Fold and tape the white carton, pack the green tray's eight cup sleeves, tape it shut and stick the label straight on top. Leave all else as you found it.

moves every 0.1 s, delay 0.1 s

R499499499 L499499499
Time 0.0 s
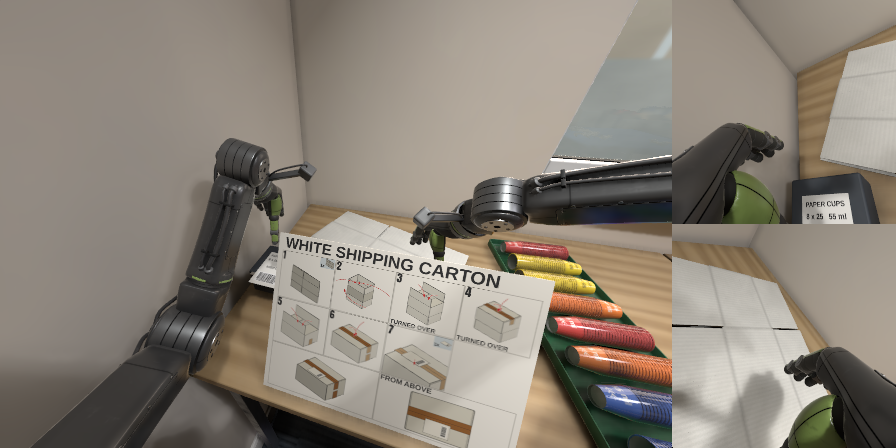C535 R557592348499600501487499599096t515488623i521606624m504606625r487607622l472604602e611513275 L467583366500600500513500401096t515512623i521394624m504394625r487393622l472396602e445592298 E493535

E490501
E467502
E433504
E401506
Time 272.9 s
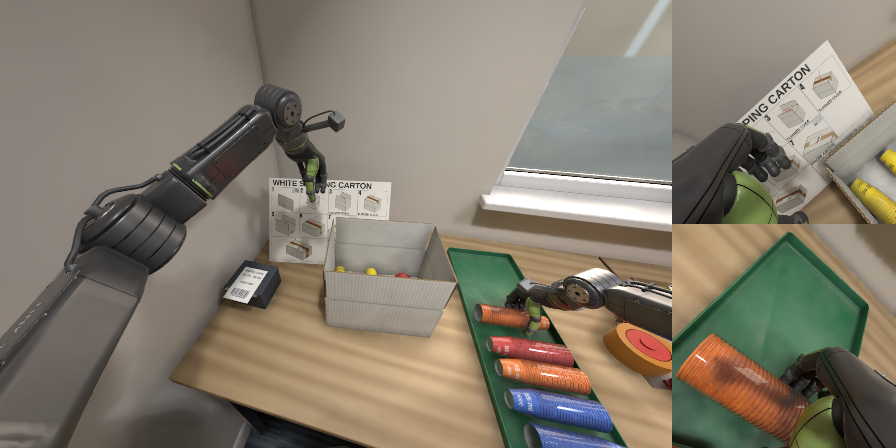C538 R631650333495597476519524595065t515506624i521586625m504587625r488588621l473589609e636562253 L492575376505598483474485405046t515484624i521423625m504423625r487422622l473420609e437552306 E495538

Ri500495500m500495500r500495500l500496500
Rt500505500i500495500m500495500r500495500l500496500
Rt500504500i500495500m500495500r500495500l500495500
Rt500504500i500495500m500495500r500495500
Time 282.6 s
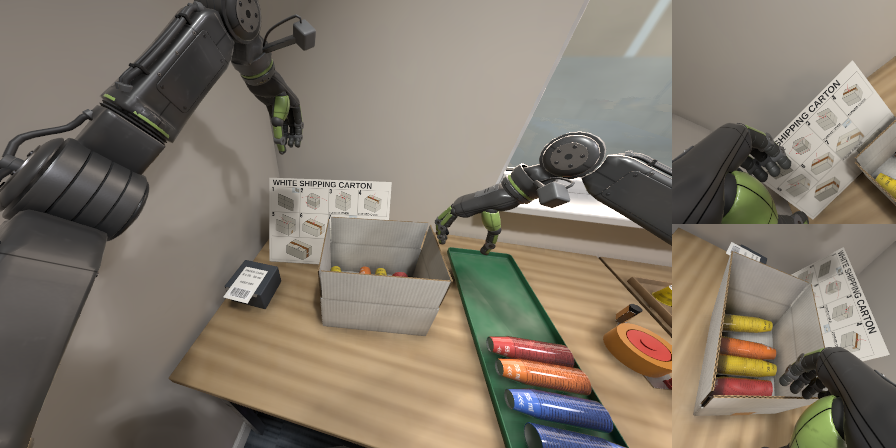C538 R577587339506599490420510559066t515506624i521587625m504587625r487588621l472589609e631556270 L478543374499600490473490404046t515484624i521423625m504423625r487422622l473420609e436533302 E495538

R539532473497517499500 L491488499502500500500
R537533472497517498500 L492489499
R534532472497518497500 L492489499
R532531473497517496500 L493490499501500500500
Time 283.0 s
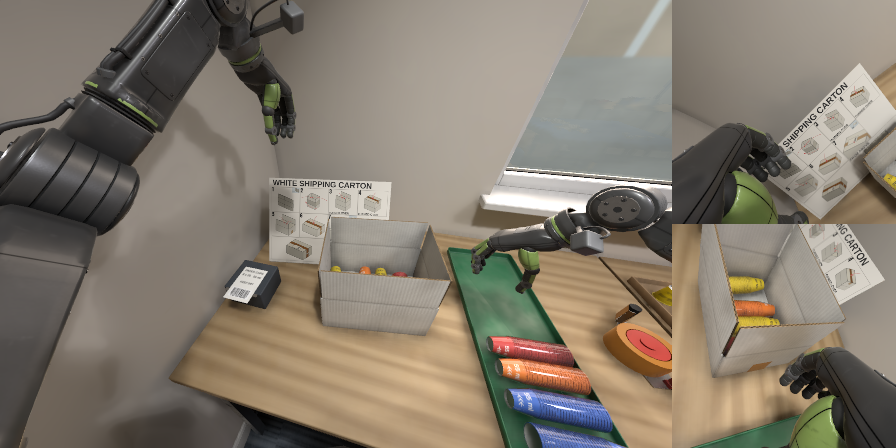C538 R595602327503599484439514578066t515506624i521587625m504587625r487588621l472589609e637559249 L474538374499600492473492404046t515484624i521423625m504423625r487422622l473420609e436531301 E495538

R529528474498516496500e501500467 L493491500502500500500
R526525475498516496500e500500470 L492492500502500500500
R523521478498514496500e499499476 L492492500
R520516481499512496500 L492491500502500500500
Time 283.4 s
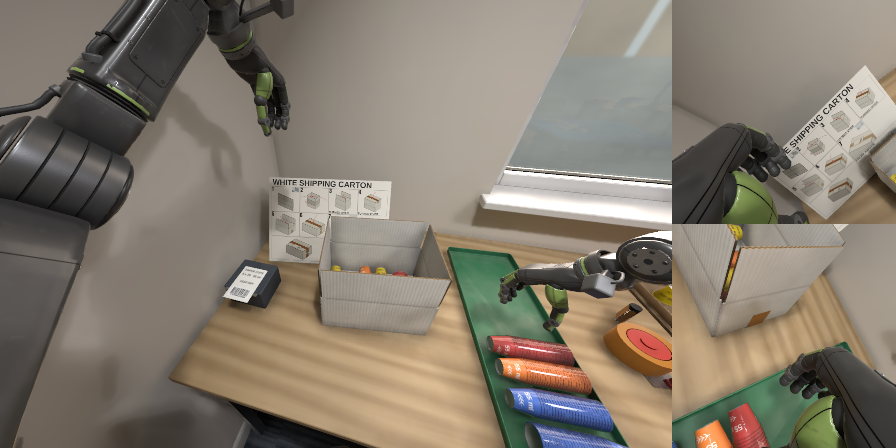C538 R610616315504598479465521591066t515506624i521587625m504587625r487588621l472589609e638558231 L471533375499600494473494404046t515484624i521423625m504423625r487422622l473420609e436527300 E495538

R517513483499511496500 L493493500
R513510486499509497500 L494494499501500500500
R507505492499505498500 L497496499
hold
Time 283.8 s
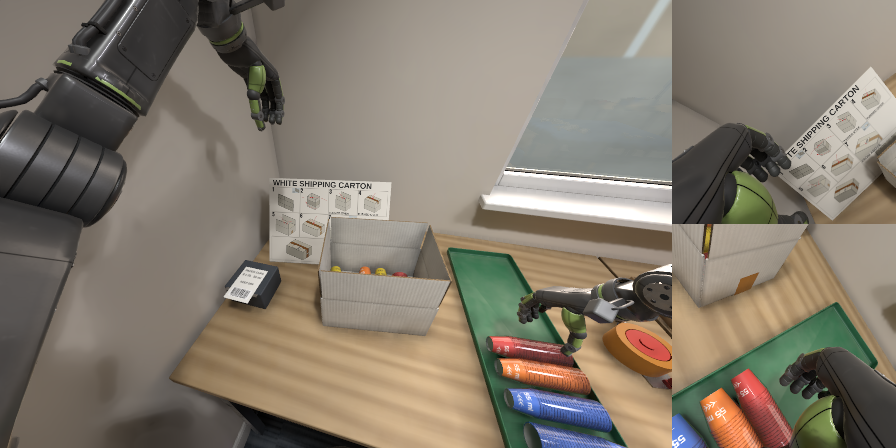C538 R617622309505597477480524595066t515506624i521587625m504587625r487588621l472589609e637557225 L469531375499600496473496404046t515484624i521423625m504423625r487422622l473420609e436527300 E495538

hold
hold
R499498499
L498499498
